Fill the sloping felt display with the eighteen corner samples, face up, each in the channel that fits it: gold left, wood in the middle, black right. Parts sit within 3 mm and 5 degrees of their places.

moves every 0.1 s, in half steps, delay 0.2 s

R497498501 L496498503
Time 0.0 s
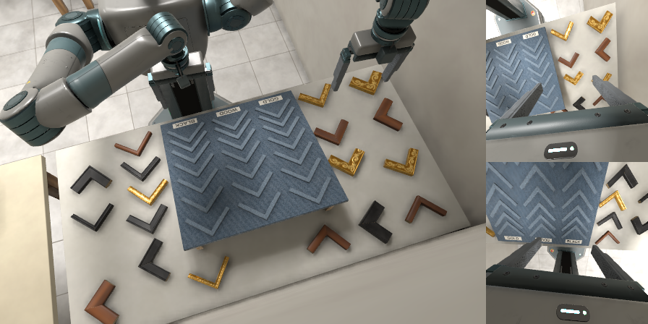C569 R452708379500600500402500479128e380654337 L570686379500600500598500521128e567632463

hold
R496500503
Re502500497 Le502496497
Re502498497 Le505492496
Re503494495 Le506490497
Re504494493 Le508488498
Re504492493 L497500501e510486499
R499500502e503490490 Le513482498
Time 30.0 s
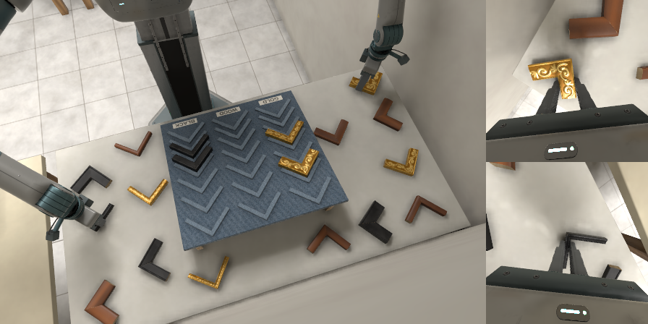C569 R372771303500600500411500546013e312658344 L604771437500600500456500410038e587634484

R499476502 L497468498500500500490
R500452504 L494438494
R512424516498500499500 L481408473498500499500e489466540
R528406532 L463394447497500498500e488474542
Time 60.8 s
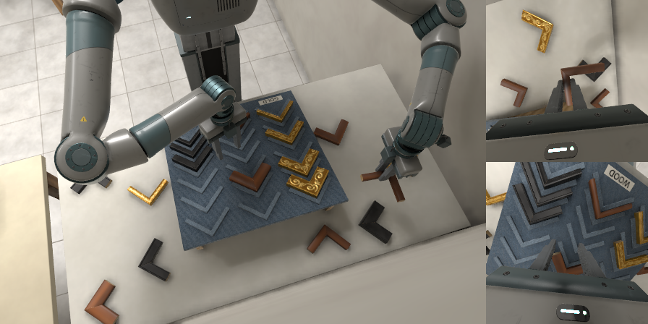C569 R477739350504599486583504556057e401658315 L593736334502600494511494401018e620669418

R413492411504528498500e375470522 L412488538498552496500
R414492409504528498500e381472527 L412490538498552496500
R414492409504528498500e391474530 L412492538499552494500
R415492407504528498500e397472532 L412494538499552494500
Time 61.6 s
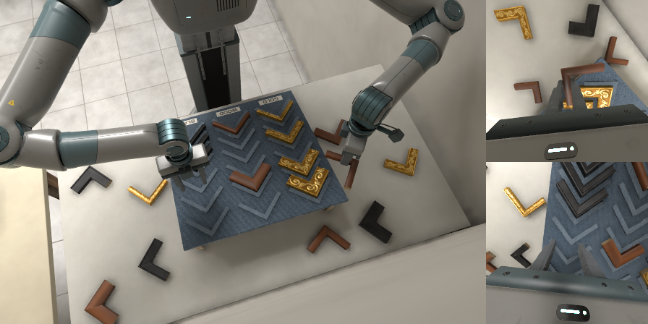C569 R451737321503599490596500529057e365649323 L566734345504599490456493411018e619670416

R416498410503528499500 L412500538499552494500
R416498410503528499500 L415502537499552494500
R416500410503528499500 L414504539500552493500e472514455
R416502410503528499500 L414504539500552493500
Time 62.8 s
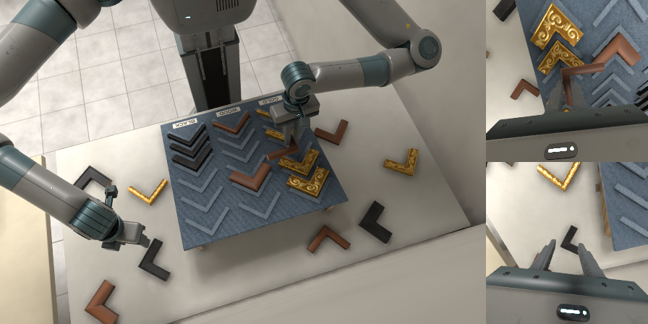C569 R412740278502600496599498485057e348646332 L526736362505599485404501473018e602679395

R419520412502528501500 L416516540498552492500e431492423
R421526413502528501500 L416516540499552490500e426490420
R422530415502528501500 L416518540501552491500e419482417
R423540417502526501500 L416522540501552491500e410482418
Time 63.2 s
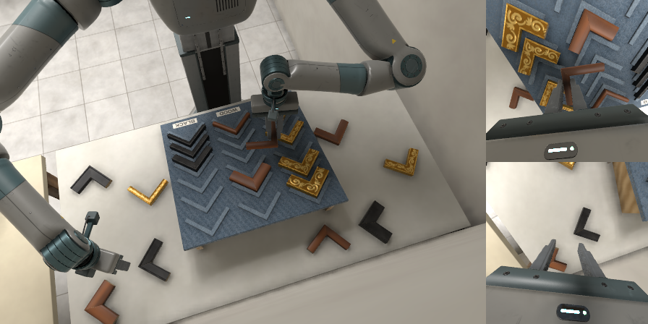C569 R399743264501600498595498470057e351648330 L513739367505598483400506500018e591680383

R429550423501524503500 L417528538501550491500e407490426
R441564437501520503500 L417538538501550491500
R456572451499516502500 L423546535501548491500
R475570473499510502500 L445554525500536493500
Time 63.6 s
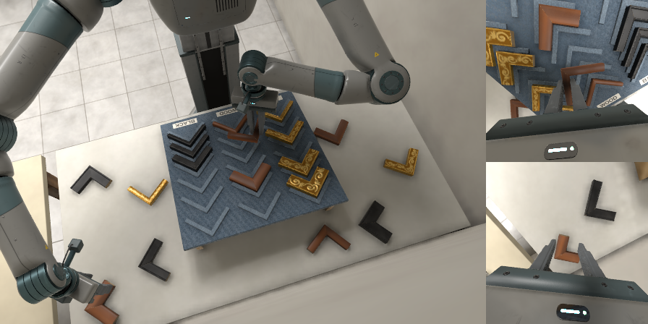C569 R387750251501600500590499457057e360654326 L499743373506598482405511528018e577680371

R486560488 L468556512
R497538498 L487542506
hold
L501510503
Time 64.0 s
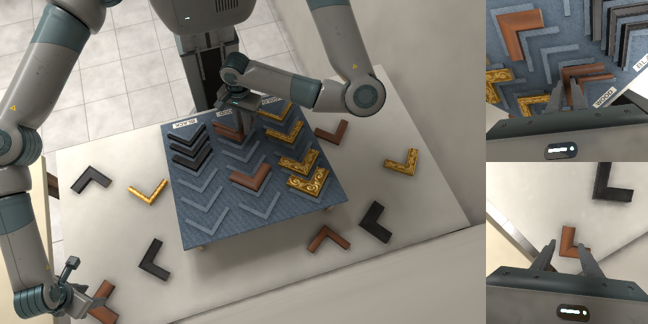C569 R383760246501600501588499452057e368661324 L491751376507598481412515545018e568684369

hold
hold
hold
hold
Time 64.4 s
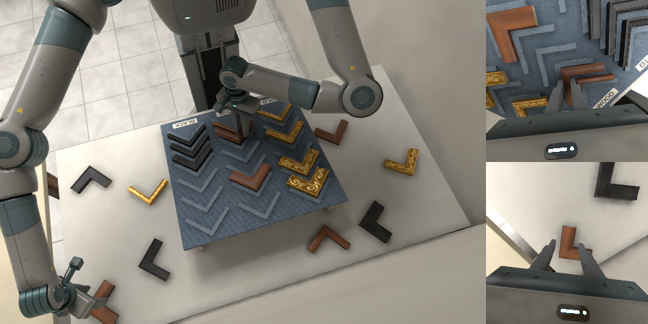C569 R383762246500600500588500452057e369662324 L491753376506598481412515545018e568685370

hold
R504496505 L502498504
R506494506 L505500503
hold
L505500503
hold
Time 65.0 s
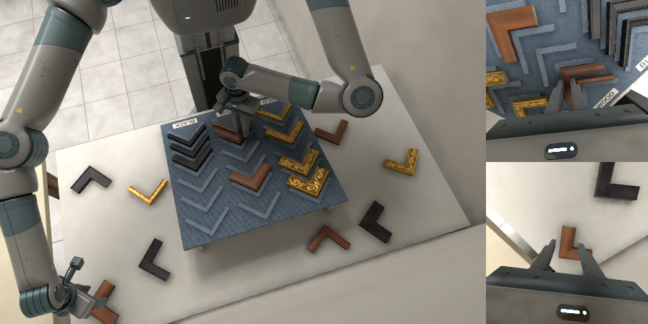C569 R383762246500600500588500452057e369662324 L491753376506598481412515545018e569685370

hold
hold
R504520505 L502504501
R503540507 L503510499
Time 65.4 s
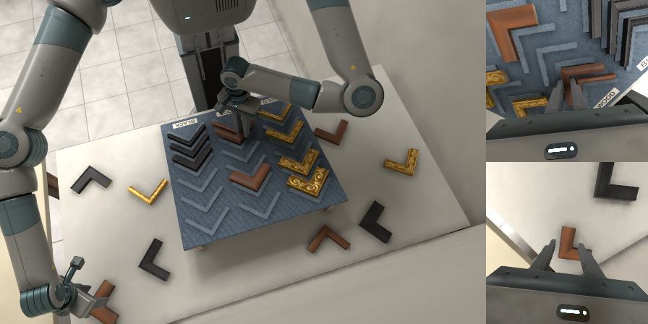C569 R383762246500600500588500452057e369662324 L491753376506598481412515545018e569685370

R504552508 L504516498
R501546506501500503500 L504518498497502501500
R501528506 L503514499
hold
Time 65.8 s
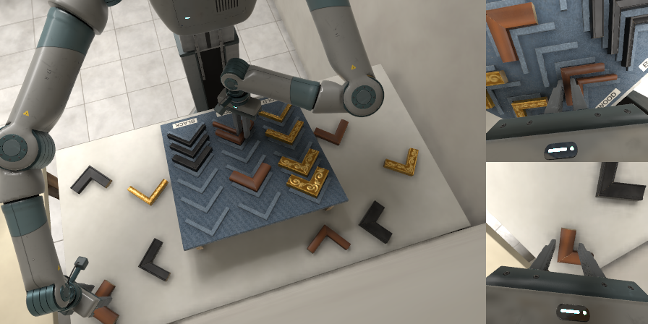C569 R384769246500600500588500452057e373666324 L492755375506598480412515545018e570686371

R499502504 L502504501500500500500
R502498504498500499460 L502500501500500500510
R502496504498500499460 L501500503500500500505
R502496504500500500460 L501498503
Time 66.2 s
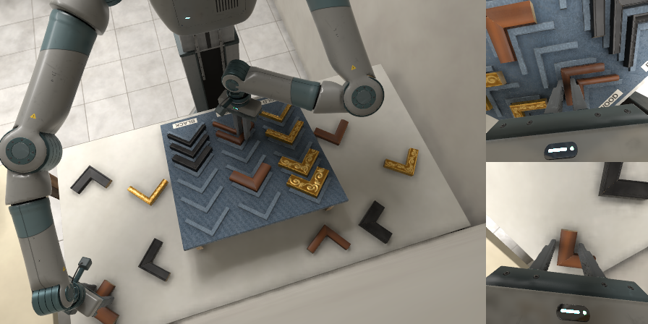C569 R383771246499600500588501452046e374667324 L492757375506598480412515545020e570686371

R502496504500500500490
R501492503500500500490 L501494503
R502466504500498500490 L506472502500502500500e505476489
R507436507 L517448499501506498500e516456484
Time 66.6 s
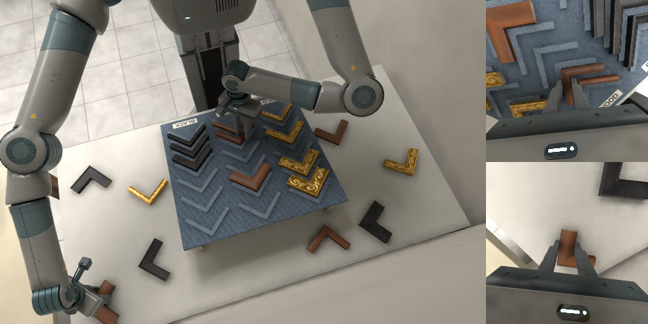C569 R384771246500600500588500452038e374667324 L492757375506598480412515546023e570686371

R522402517497490501500 L550432490504514498500e554426491
R544384532498484499500 L586432476505524496500e597402507
R569380548497472498500 L617442465506532494500e633386528
R591388561497466498500 L636454459508538496524e643380552
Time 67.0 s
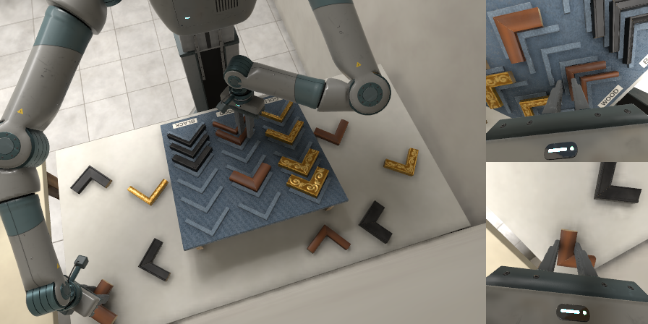C569 R386760247499600499590500455038e365659325 L497748373506598481415515551023e576678370

R608404569496458499500 L644466457508540496500e644382572
R616418575496454499500 L648474459508542496500e634390587
R621432578496452499500 L648480459508542496500e626400599
R624440581496450499500 L648486462508542496500e611408603
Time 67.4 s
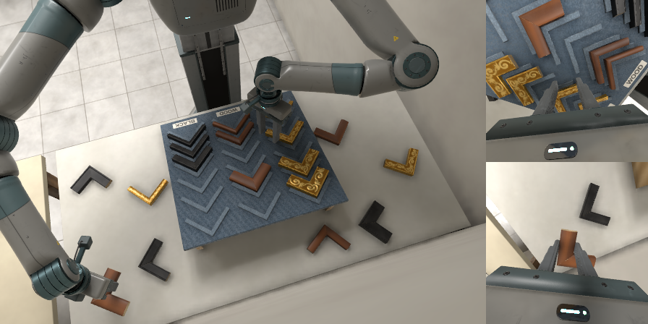C569 R401744257500600496597499474038e356649327 L518742367505599484428515568047e598660379

R627448583496450499500 L650488463508544496500
R632454583494448501500 L650492466508544496500
R634462584494448501500e537482477 L654496468508544496500
R632466583493448500500e548482472 L653498470508546496500
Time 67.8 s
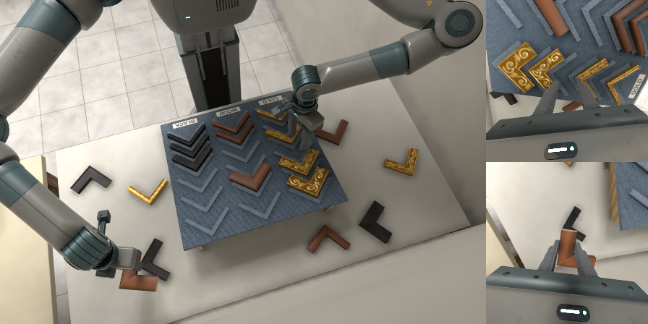C569 R420736269501600493600499501038e357645327 L541741360504599487446513583047e615646395

R632470583493448500500e553486471 L653500472507546497500
R631474585493446503500 L652502474507546497500
R633478586493446503500 L651506478507546497500
R634482584492446504500 L653510480507548497500e523478559
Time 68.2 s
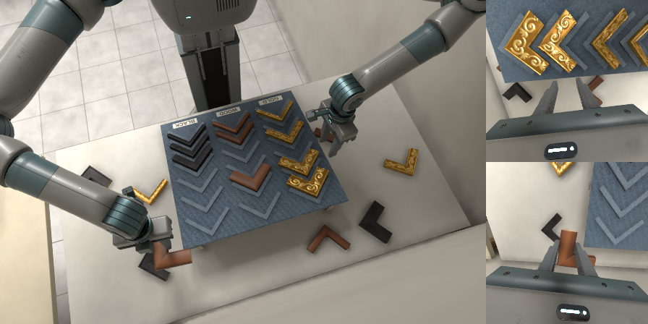C569 R440731281503599490596500528038e363642323 L565741356502600491468510594047e623639411

R634488584492448504500 L653512484507548497500e519484551
R634492584491448503500 L653514484507548497500e513486538
R631496585492448504500 L652520488507548497500
R631498585492448504500e618504471 L651522490506548499500
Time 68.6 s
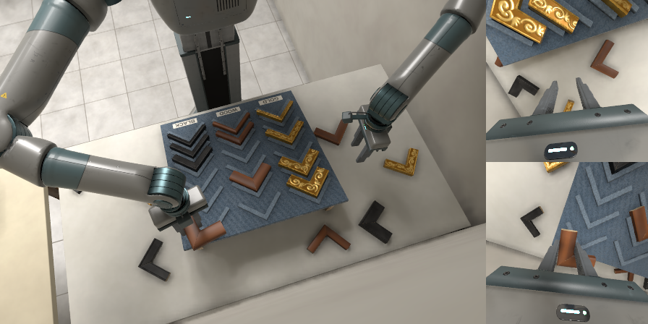C569 R461729294503599486584505554038e377642317 L588743353501600494493506600047e627636420

R631504585492448504500e628504475 L648530495506548499500
R629512584491448506500e631506480 L645540498506548499500
R624526581491450506500e636516487 L634554501506544499500
R613540573492454504500 L618566500506540499500
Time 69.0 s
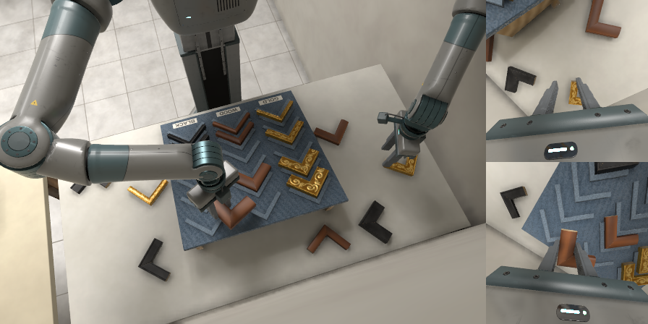C569 R482730306505598483565510575038e396643313 L612748351500600498518502598047e628637424

R582552550493466503500 L581572501503528499500
R547556527 L545568501
R518544509 L516548501
hold
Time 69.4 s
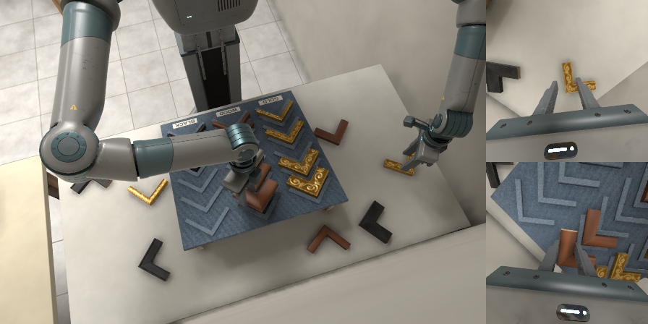C569 R497737315505598480548515586038e412647312 L627759351499600500535500594047e627642421

L499508502
R499500502
hold
hold
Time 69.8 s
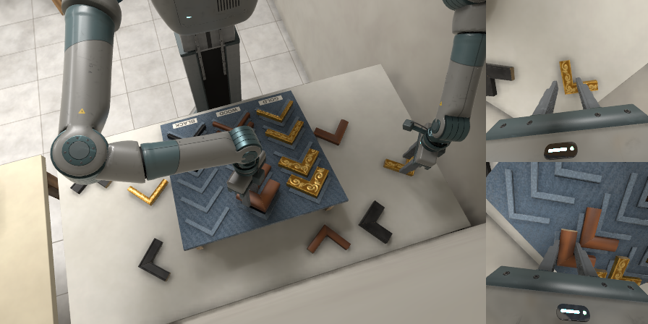C569 R497740316506598480548515587038e413650313 L628762351500600500535500594047e627644421

hold
hold
R494498501 L494496501
R491500499 L493494500
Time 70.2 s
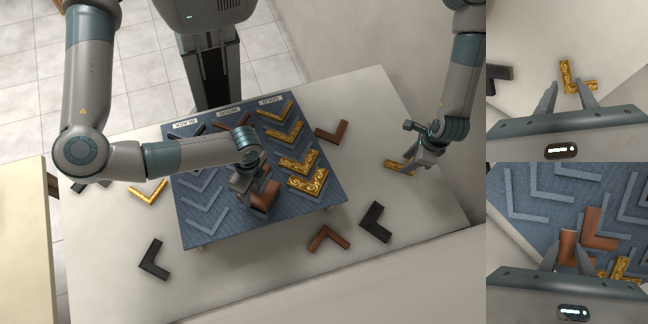C569 R498740316506598480548515587038e413650313 L628763351500600500535500594047e627644421

L493494500
R494500498
L494496501
hold
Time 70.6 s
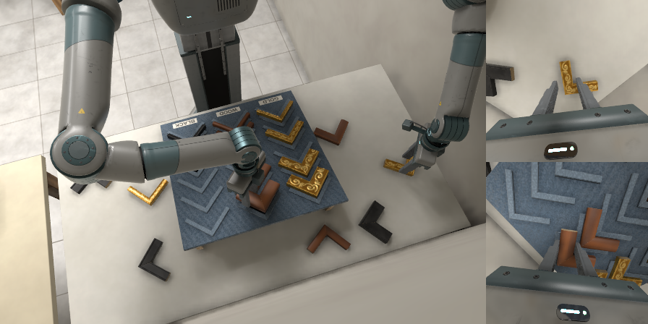C569 R497741315506598480548515587038e413650313 L627762351500600500535500594047e627644420

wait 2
R496504502 L497518505
R494510501500498500500 L497540508501502498500
R496516499 L497550508
R497518498 L498546503
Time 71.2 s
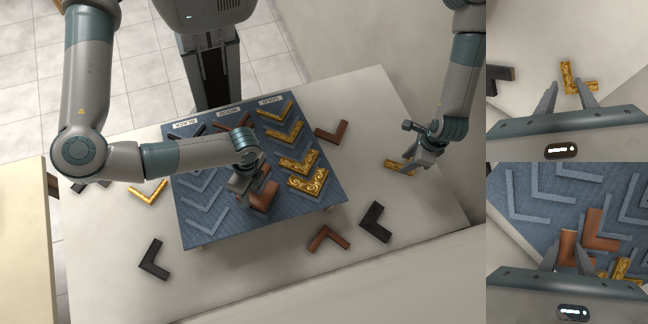C569 R497741315506598480548515587038e413650313 L627763351500600500535500594047e626645420

R498514499 L499528502
R499508502500500500500
hold
R496500502500500500510 L496500502498500499460
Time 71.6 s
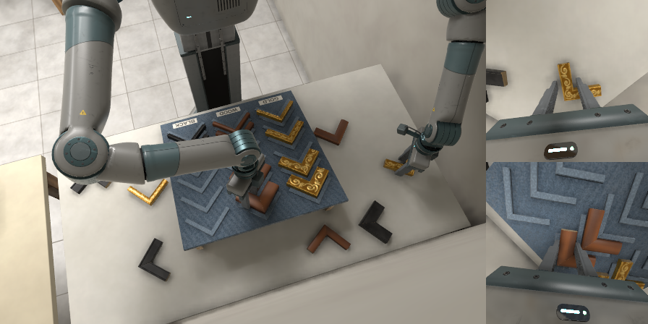C569 R497743315506598480547515587038e413652313 L627770351500600501536499593047e625649418

R496498502500500500505 L496498502500500500460
L496498502500500500471
hold
R497494501 L497494501
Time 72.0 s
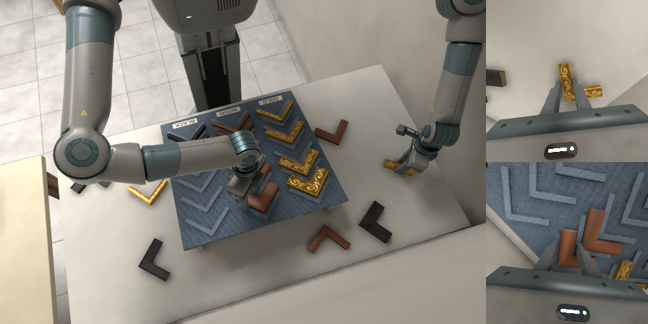C569 R497744315506598480547515587043e413652313 L627771351500600500536500593028e625649418

R494472501 L496470502
R486444500 L491440503
R459424482502500501500 L469406503498500499500
R429416462505500503500e430438494 L441388506496502499500e517438533
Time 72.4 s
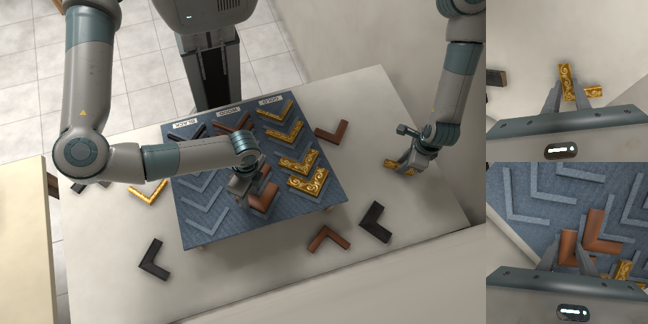C569 R496741314506598480547515587043e412650313 L627768351500600500536500593028e626647419

R401426439508500503500e405438499 L407390510494502498500
R385442428511498502504 L384404512494504498500
R377462421511498502500 L366422514494504498500
R372474417509498504500 L359438514494506498500
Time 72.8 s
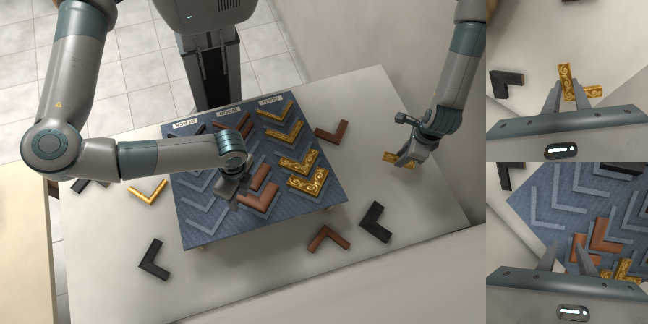C569 R484730307505598483546513588046e399641312 L616752352501600497537502593028e629638425

R374486416509498504500 L353450515494506498500
R372494417509498504500e405488523 L350458515492506497500e487488465
R371506416509498504500e416494525 L347466516491506499500e487492451
R370514418508498503500e426500525 L343472515491506499500e480496436
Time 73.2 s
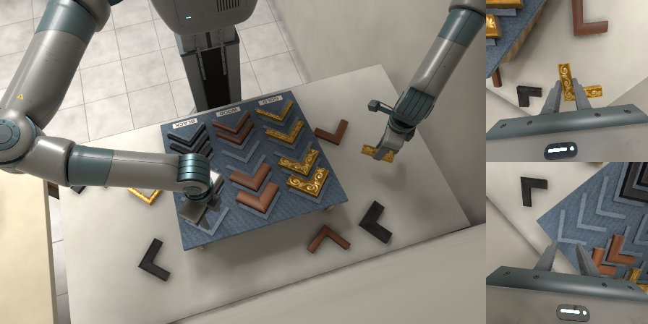C569 R465727294503599489545509589047e382638316 L594743354503600493540505592028e628635424

R370526418508498503500 L343480515491506499500e473504425
R373534420508500503500 L343484515492506497500
R377548421508500503500 L343490515492504497500
R382560424508500503500 L345494517492504497500
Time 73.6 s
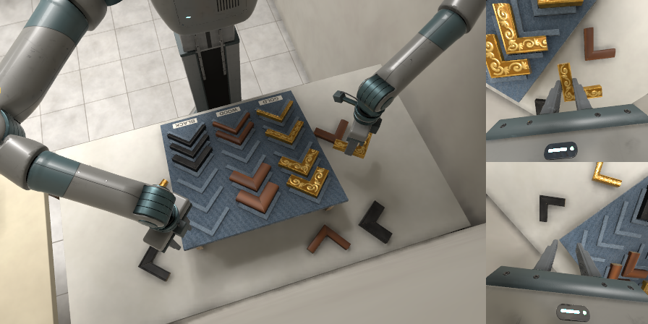C569 R446730281502600494544505590047e370638320 L570740356504599489543509590028e625635414

R391576429508498503500 L344498518491506499500
R403592440506498502500 L345504516491506499500e424540377
R424608452503498502500 L349512517491506499500
R443618467503500502500 L360522515492504497500
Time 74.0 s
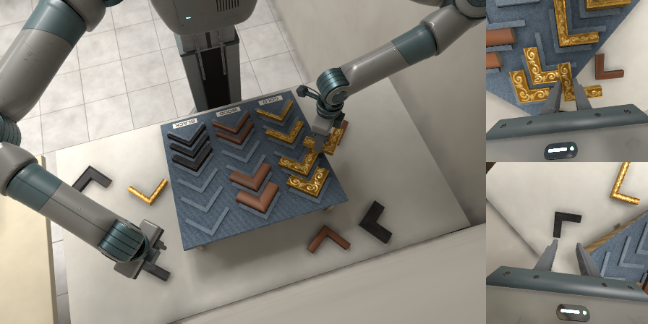C569 R429741269501600499543501590047e366644322 L546740358505599484545512588028e616640397

R467610481 L397536510494504498500
R484590492499500502500e535548494 L438546502
R496556499 L473540501
R501528503
